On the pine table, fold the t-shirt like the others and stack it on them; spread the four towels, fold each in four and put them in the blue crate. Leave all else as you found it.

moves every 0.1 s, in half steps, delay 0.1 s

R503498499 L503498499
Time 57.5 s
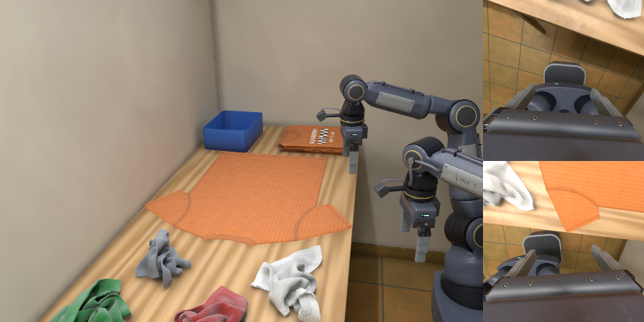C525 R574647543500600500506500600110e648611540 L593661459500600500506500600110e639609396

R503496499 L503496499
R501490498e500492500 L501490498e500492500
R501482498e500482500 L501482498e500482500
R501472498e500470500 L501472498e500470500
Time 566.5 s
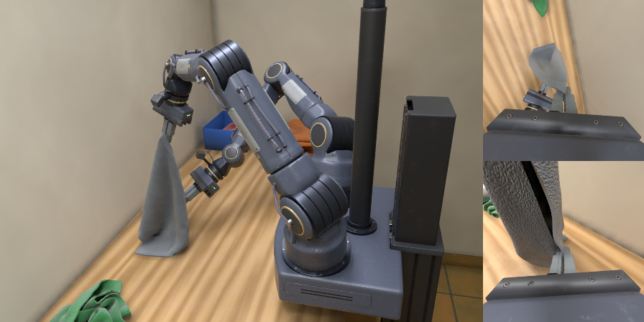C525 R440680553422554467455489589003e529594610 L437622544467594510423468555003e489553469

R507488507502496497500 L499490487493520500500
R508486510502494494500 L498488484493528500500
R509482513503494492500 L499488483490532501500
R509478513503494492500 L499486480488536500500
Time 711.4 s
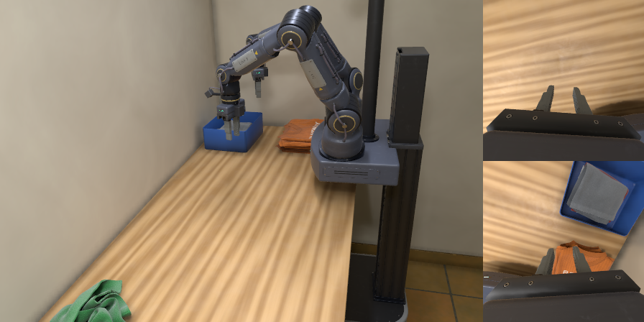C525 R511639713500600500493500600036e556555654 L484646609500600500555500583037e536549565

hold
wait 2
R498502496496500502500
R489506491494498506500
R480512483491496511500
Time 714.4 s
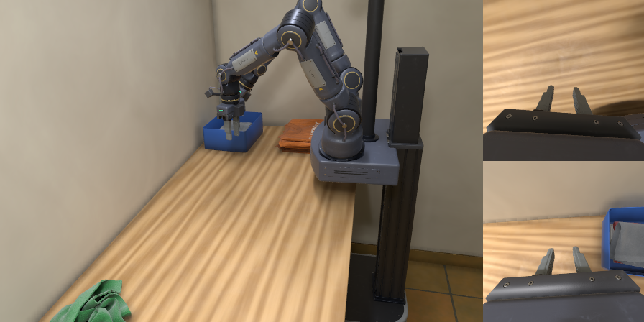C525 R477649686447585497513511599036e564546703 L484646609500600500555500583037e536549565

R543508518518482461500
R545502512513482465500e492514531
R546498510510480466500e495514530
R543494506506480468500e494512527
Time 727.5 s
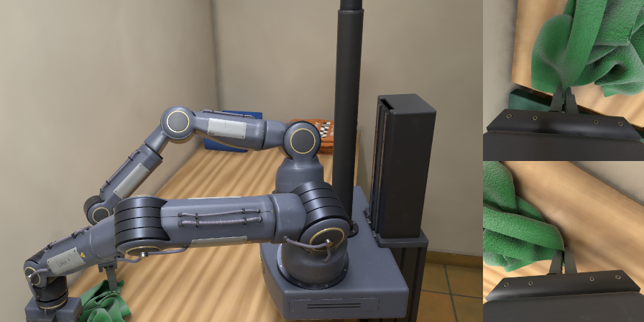C525 R400704483504599487471514595004e452601527 L383702432490599500599510497005e453604406

R508432505500492500500 L510434506
R508420510502486501500 L515422507
R511416512502482501500 L517416506499500497500
R515410514501478503500 L522412507
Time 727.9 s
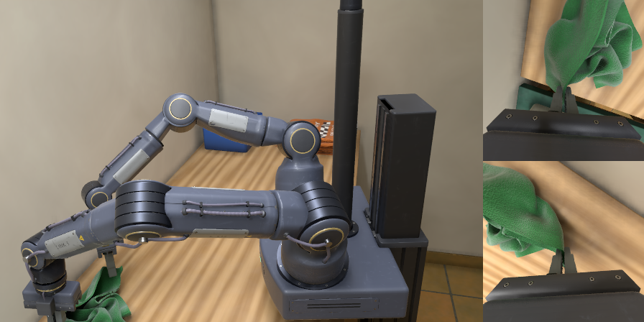C525 R401690485504599488464513592004e455591531 L385688433490600500599510497005e456593405

R517412518501478503500 L524414511
R519412519502478501500 L527414513501500498500
R520414520502478501500 L532414513e526452493
R521414523502476501500 L532416513499500497500e529456492
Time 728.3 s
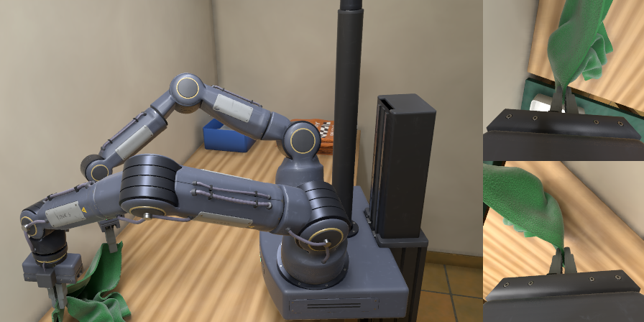C525 R404672488505599489450512586004e461579536 L390671435492600501600508497005e462581404

R523416524502476501500 L535418513
R523418524502478501500 L535418515499500497500
R523418524502476504500 L535418515
R524418525502470504500 L537420517501500498500
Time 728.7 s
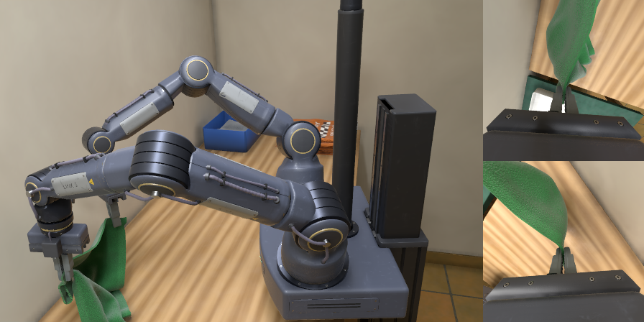C525 R409655493505600491436510576003e468569541 L396654438493600500600507497005e468571403

R526420526503466502500 L538424515500500496500
R525424528503464502500 L541426514
R525426528502462504500e529476526 L541426517499498497500
R528424530502462504500e532476528 L543424518499498497500
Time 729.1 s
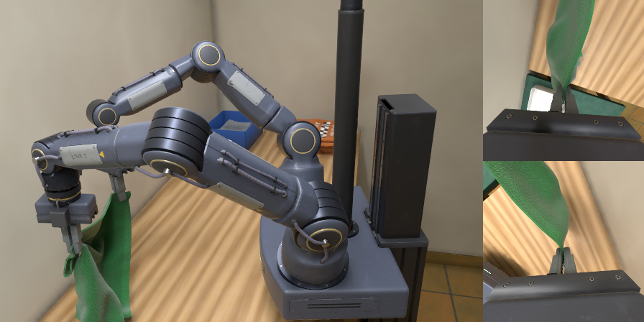C525 R413639498504600494419507559003e475562546 L404638441495600500600505497005e475563403

R530426531503464502500e533474523 L545428519500500496500
R530426531503464502500e534474522 L547428519
R532430532502462504500 L549430520500500496500
R532430535502462504500 L549430520
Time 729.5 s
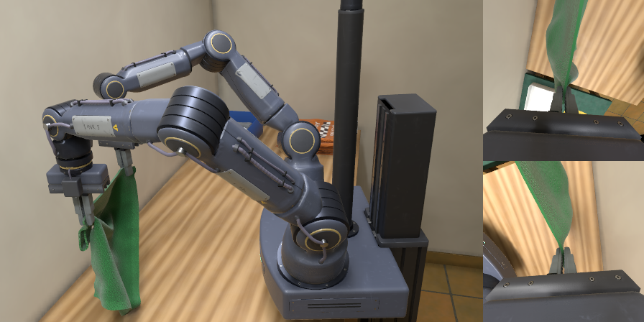C525 R419624504503600497407504535003e483556551 L413623444497600500600503497005e483556404

R532432535503464502500 L549434520
R530440531503468502500 L546442518499500497500
R525450528503472502500 L540452516
R519462522502480501500 L532464513499500497500
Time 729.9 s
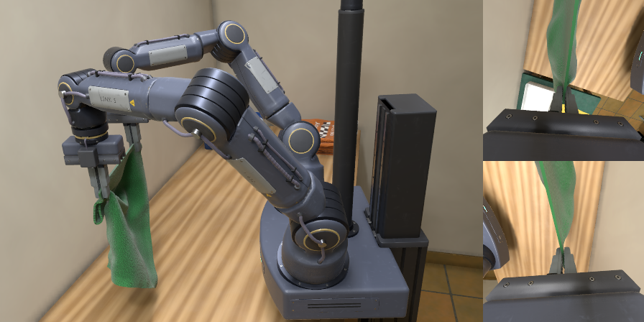C525 R425611511501600499401501511003e491552555 L422611448499600500600501498005e489552405

R515474517502486501500 L525474509
R511486509502492501500 L515486503
R505494503
hold
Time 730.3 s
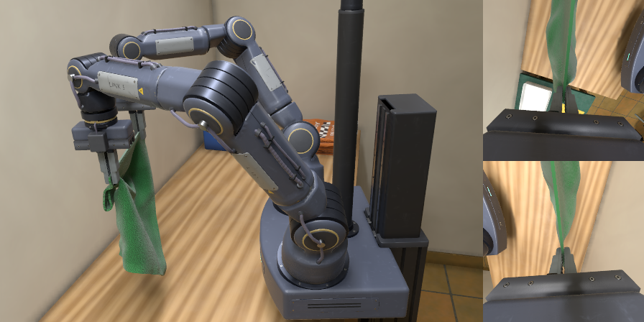C525 R427606514500600500400500502003e494551556 L426606450499600500600501497005e491550405

R500500500500500500500
R502500501
hold
hold
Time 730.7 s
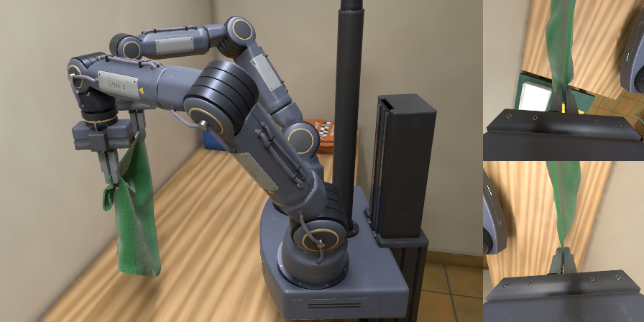C525 R427606514500600500400500502003e493551556 L426606450500600500600500497005e491550405

hold
hold
hold
hold
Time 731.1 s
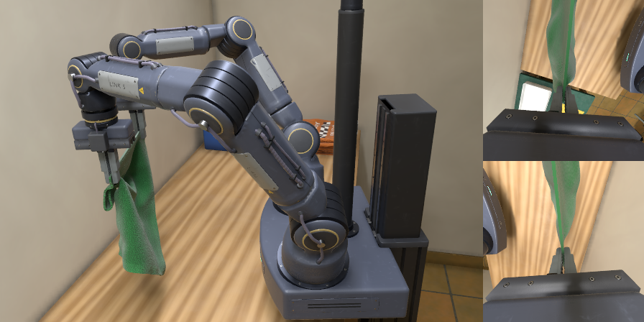C525 R427606514500600500400500502003e493551556 L426606450500600500600500497005e491550405

hold
hold
hold
hold
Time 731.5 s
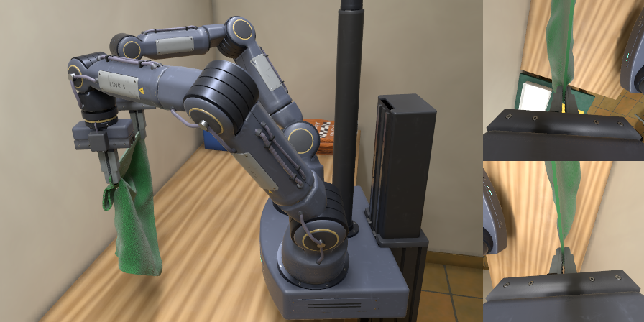C525 R427606514500600500400500502003e493551556 L426606450500600500600500497005e491550405

hold
hold
hold
hold
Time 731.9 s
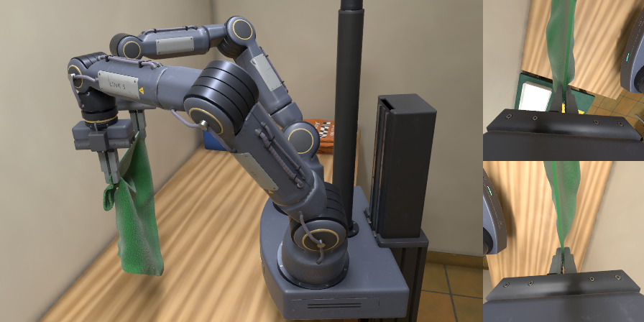C525 R427606514500600500400500502003e493551556 L426606450500600500600500497005e491550405

hold
hold
hold
hold
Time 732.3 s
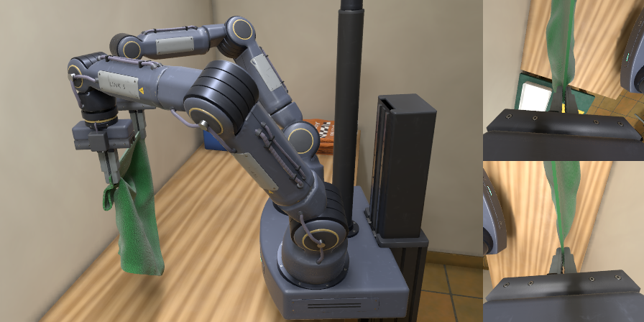C525 R427606514500600500400500502003e493551556 L426606450500600500600500497005e491550405

hold
hold
hold
hold
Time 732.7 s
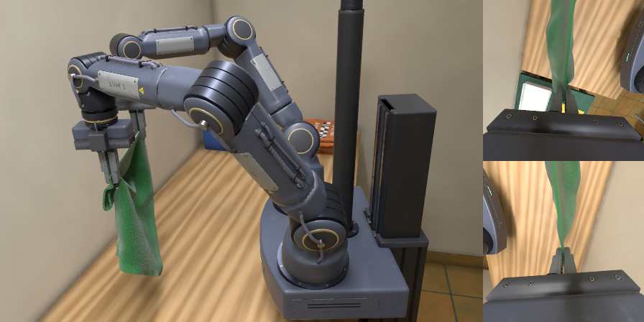C525 R427606514500600500400500502003e493551556 L426606450500600500600500497005e491550405

hold
hold
hold
hold
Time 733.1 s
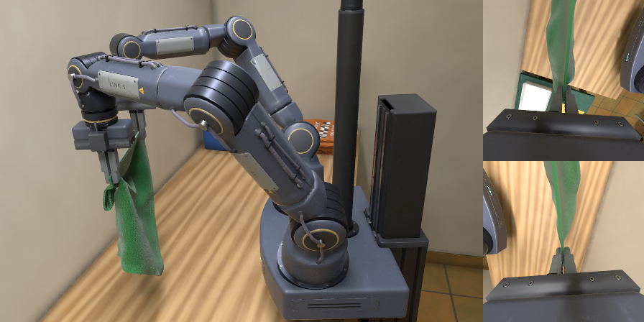C525 R427606514500600500400500502003e493551556 L426606450500600500600500497005e491550405

hold
hold
hold
hold
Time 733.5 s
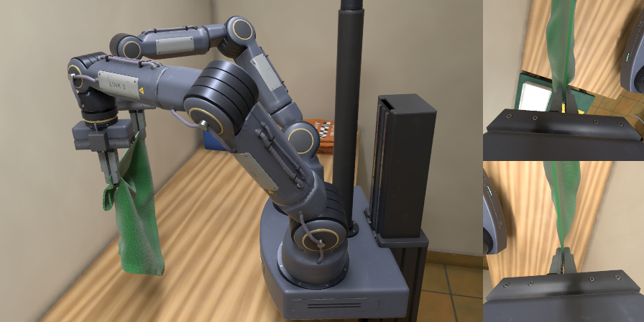C525 R427606514500600500400500502003e493551556 L426606450500600500600500497005e491550405

hold
hold
hold
hold
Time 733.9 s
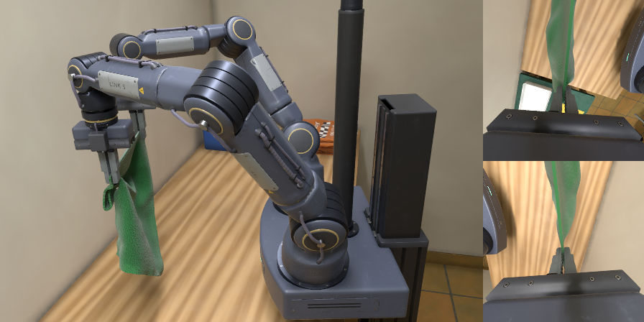C525 R427606514500600500400500502003e493551556 L426606450500600500600500497005e491550405

R512508500 L511508498
R526518500 L523518498
R539530499 L537528498
R546538499 L544536498
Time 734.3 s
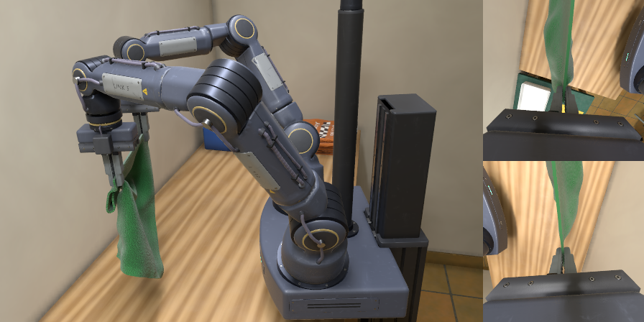C525 R431610513500600500400500502003e497549557 L430609450500600500600500497005e494549404

R549548501 L550548496
R550556499 L552556497
R548562500 L546564499
R540568500 L539568499e506502487
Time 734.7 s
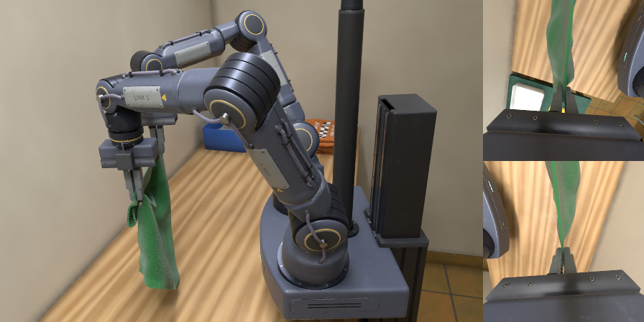C525 R441620513500600500400500502003e503547559 L440620450499600500600501498005e500547401

R526572500 L527572498
R516576501 L516574498
R503578499 L501578498
R493574500 L491576499
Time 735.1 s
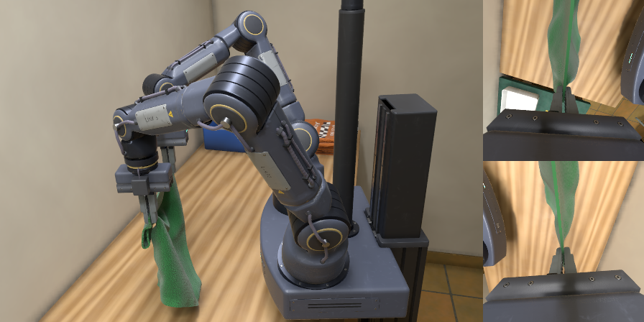C525 R444636513500600500400500502003e500549560 L443636450500600500600500498005e497549400

R483572501 L482574498
R476572501 L477572499
R471570500 L471570500
R468568501 L468568501500500500500
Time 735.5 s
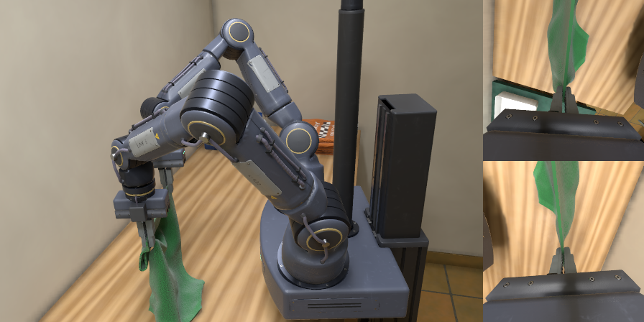C525 R438653513500600500400500502003e490554559 L437653450500600500600500498005e487555401

R466566502 L465564499
R461566501e444546498 L460564500
R455560500 L455562500
R451558502 L452558500
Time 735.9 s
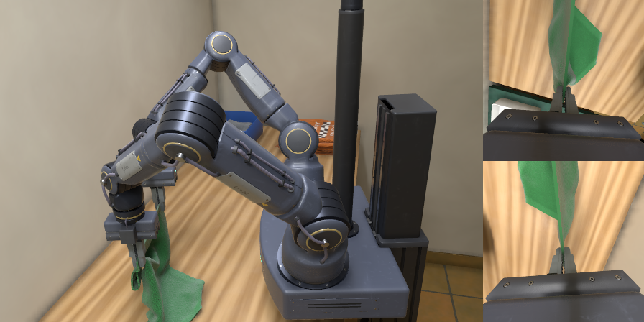C525 R431664513501600500400500502003e479563558 L430664450500600500600500498005e476563403

R450554501 L451554499
R450554501 L450554501
R448552500 L450552501
R447554501 L447552501
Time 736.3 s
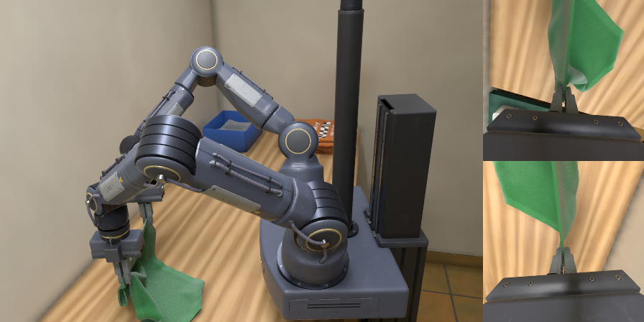C525 R420676513500600500400500502003e469573555 L419676451500600500600500498005e466573406

R444548502 L442548501
R444546502 L444546502
R451542502 L452542500
R462540500 L462540500
